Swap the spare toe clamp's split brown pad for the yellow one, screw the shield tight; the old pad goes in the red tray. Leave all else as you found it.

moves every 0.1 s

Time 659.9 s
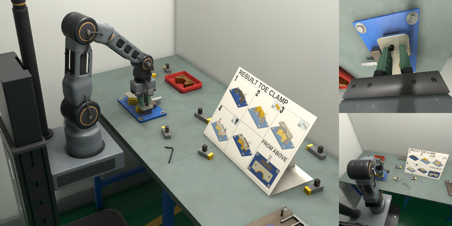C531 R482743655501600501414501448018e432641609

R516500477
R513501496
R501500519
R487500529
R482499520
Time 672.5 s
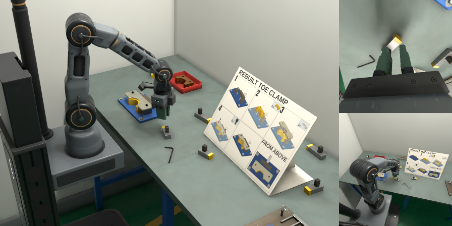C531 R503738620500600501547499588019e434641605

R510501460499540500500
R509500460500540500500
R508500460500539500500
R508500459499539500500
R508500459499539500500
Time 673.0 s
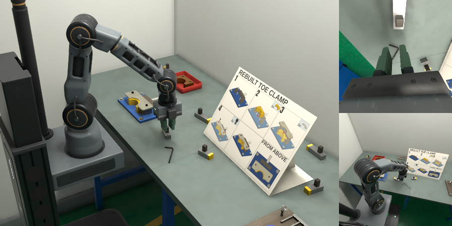C531 R508738599500600500594500534019e437641603

R508500460500540500500
R508502462500538500500
R506509469499530500500
R504515479499520500500
R502511489499510500500
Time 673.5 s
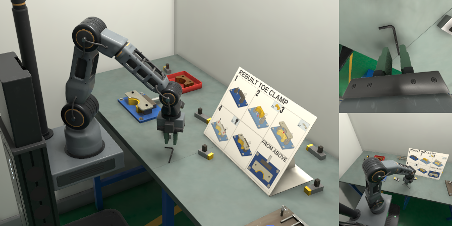C531 R511741584500600500599500483019e443642599

R501504496
hold
hold
R501515503500499500500
R501530506501498499500
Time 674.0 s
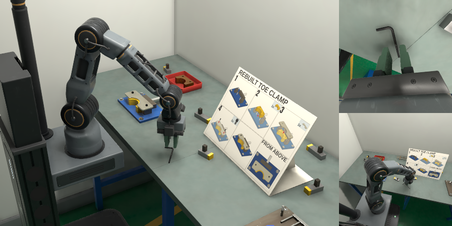C531 R511747584500600500598500481019e445643599

R501534506501498500500
R500526504500499500500
R500514502
R500505500
R500502500500500500480
hold
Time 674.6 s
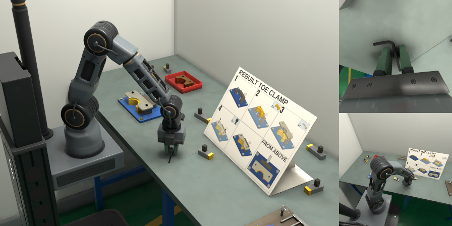C531 R511755585500600500598500482019e453645597

hold
hold
hold
hold
hold
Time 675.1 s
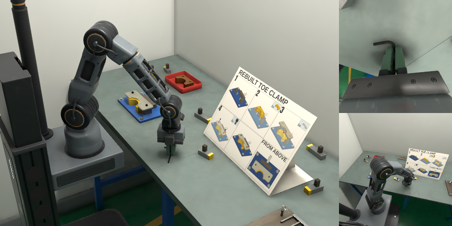C531 R511755585499600500598501483004e453645597

hold
R502502499500500499500
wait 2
R502482499
R502462500
R498453503
R496458506500497500500
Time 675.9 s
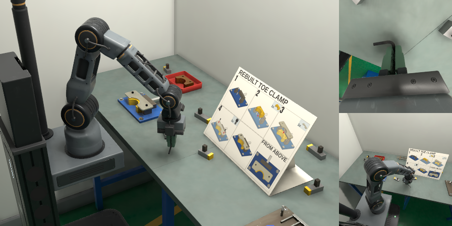C531 R511743585501600500598499483004e444642599

R495472511500484501500
R493486515500470501500
R492496519499462500500
R491499522500461500500
R489500523500462500500
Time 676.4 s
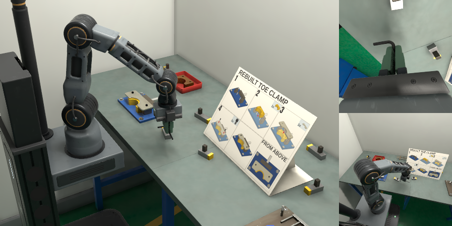C531 R507735594501600500594500534004e435641602

R490500523500462500500
R489500523500462501500
R490500523500462501500
R489500522500462500500
R489500522500461500500
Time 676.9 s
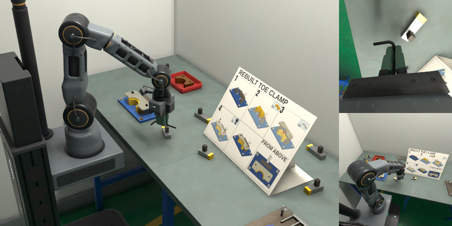C531 R502735606500600500550500587004e429640603

R489500523500461500500
R490500523500462500500
R490500523500462500500
R490500523500462501500
R489500523500462501500
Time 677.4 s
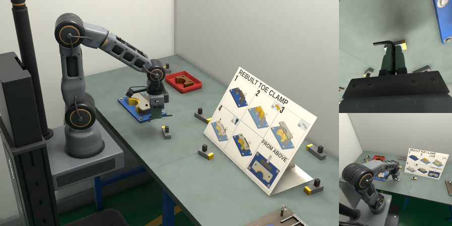C531 R496735618500600500481500598004e425640603

R489500522500462500500
R489500522500462500500
R489500523500462500500
R489500523500462500500
R489500522500462500500
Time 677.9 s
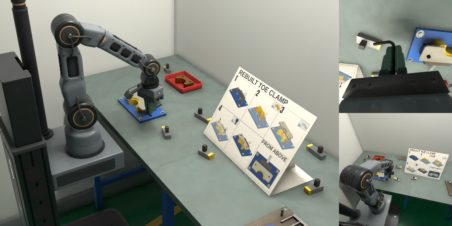C531 R490735630500600499422500562004e423640602

R489500522500462500500
R489500523500462501500
R489500523500461501500
R489500523501461500500
R489499522501462500500
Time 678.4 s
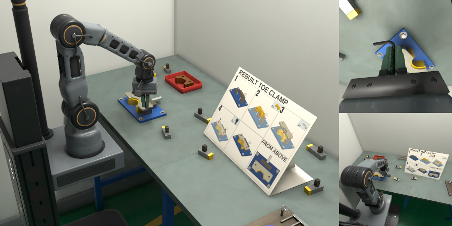C531 R484735642500600500400500496004e424640602

R489500522500463500500
R491506519500469500500
R493512514500477500500
R496509507500488500500
R499503502500496500500
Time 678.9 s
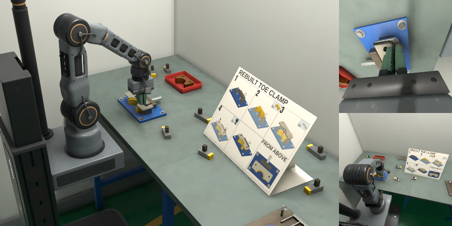C531 R480738650500600499414500449004e427640604

hold
hold
R500507500
R500514500
R500514500
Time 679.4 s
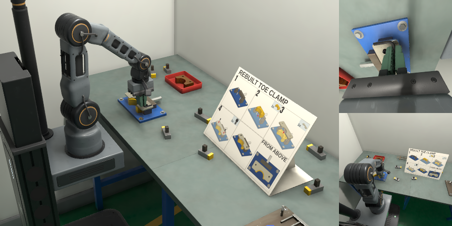C531 R480741650500600500414500449004e429640605

R500509500501500500510
R500504499501500500504
hold
hold
hold
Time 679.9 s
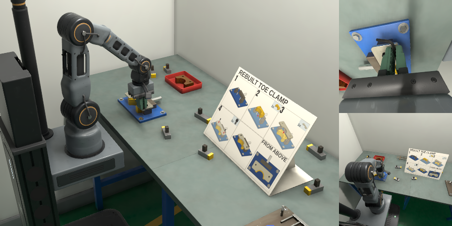C531 R480743651500600500414500449007e430640606

hold
hold
R500502499500500500493
hold
hold
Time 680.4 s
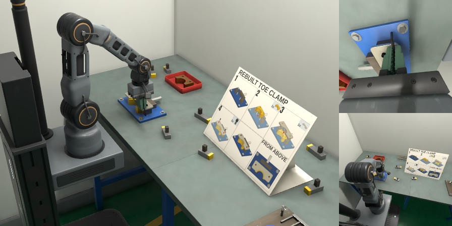C531 R479743650500600500414500449004e430640606

hold
R501502500500500500500
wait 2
R501490500
R501478500
R500472501
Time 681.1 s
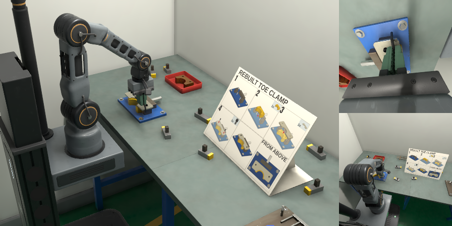C531 R480737650500600500414500449003e427640604

R501474505
R506484520
R510493533
R508500526
R503500510
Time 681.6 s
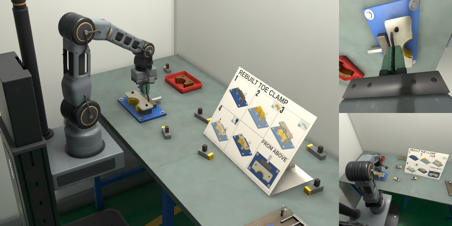C531 R483732661500600500414500449003e430640607

hold
hold
R498503499
R496504497
R495505497
